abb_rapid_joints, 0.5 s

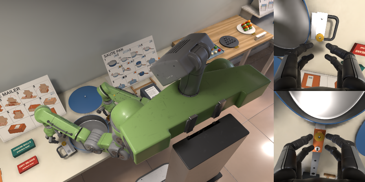R joints -42 34 10 60 133 130 154, 486 164 888, 0 -1 -100, 94 35 0, 34, tips 18 -25 147, 18 25 147, -18 23 147, -18 -24 146. L joints 38 17 32 62 123 144 12, 475 505 919, 0 0 -100, -29 96 0, 32, tips 18 24 146, 18 -24 146, -18 -24 146, -18 24 146. Torso joints 754. Base. Camera -282 346 2041, 57 -28 -77, -48 -88 -3
T_ROB_R: MoveAbsJ [-41.8,34.0,9.7,59.9,132.6,130.2,154.3], vmax, fine, tool0;
T_ROB_R: g_MoveTo 33.6;
T_ROB_R: Set_thumb [18.3,-24.8,146.5];
T_ROB_R: Set_index [18.4,24.8,146.6];
T_ROB_R: Set_middle [-18.4,23.3,146.7];
T_ROB_R: Set_ring [-18.4,-23.5,146.4];
T_ROB_L: MoveAbsJ [38.0,16.8,32.3,61.9,123.4,143.7,11.9], vmax, fine, tool0;
T_ROB_L: g_MoveTo 32.0;
T_ROB_L: Set_thumb [18.2,24.3,146.3];
T_ROB_L: Set_index [18.4,-23.8,146.2];
T_ROB_L: Set_middle [-18.4,-23.6,146.2];
T_ROB_L: Set_ring [-18.4,24.0,146.4];
Set_torso [754.5];
Set_base [0.0,0.0,0.0];

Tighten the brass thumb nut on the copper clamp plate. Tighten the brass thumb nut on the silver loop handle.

T_ROB_R: MoveAbsJ [-41.7,36.4,10.6,54.1,134.9,126.7,120.9], vmax, fine, tool0;
T_ROB_R: g_MoveTo 32.1;
T_ROB_R: Set_thumb [18.3,-24.5,146.5];
T_ROB_R: Set_index [18.4,24.9,146.8];
T_ROB_R: Set_middle [-18.4,24.2,146.8];
T_ROB_R: Set_ring [-18.4,-23.7,146.3];
T_ROB_L: MoveAbsJ [37.9,17.0,32.1,61.8,123.4,143.5,12.1], vmax, fine, tool0;
T_ROB_L: g_MoveTo 32.6;
T_ROB_L: Set_thumb [18.1,24.5,146.1];
T_ROB_L: Set_index [18.4,-24.1,146.3];
T_ROB_L: Set_middle [-18.4,-23.1,146.3];
T_ROB_L: Set_ring [-18.4,23.4,146.5];
Set_base [-0.1,-0.1,0.0];
